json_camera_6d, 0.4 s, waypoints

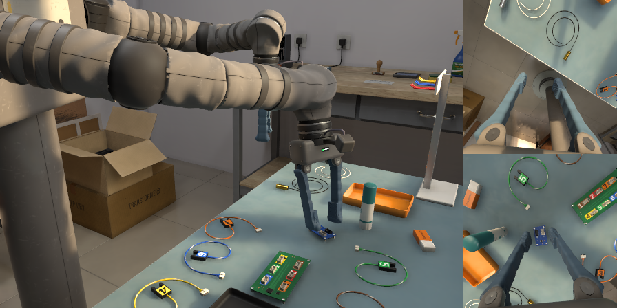R 181 127 766, 13 98 14, -87 18 -47, 40. L 86 -60 1021, 1 94 35, -18 34 -92, 60. Camera 1223, -1 -94 -34
{"right": {"position": [0.181, 0.127, 0.766], "rotation": [0.483, 0.059, -0.874, -0.866, 0.181, -0.467], "gripper": 0.040}, "left": {"position": [0.086, -0.060, 1.021], "rotation": [0.985, 0.053, -0.167, -0.175, 0.341, -0.924], "gripper": 0.060}}

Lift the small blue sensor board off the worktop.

{"right": {"position": [0.182, 0.147, 0.774], "rotation": [0.483, 0.059, -0.873, -0.866, 0.180, -0.467], "gripper": 0.040}, "left": {"position": [0.086, -0.060, 1.021], "rotation": [0.985, 0.053, -0.167, -0.175, 0.341, -0.924], "gripper": 0.060}}
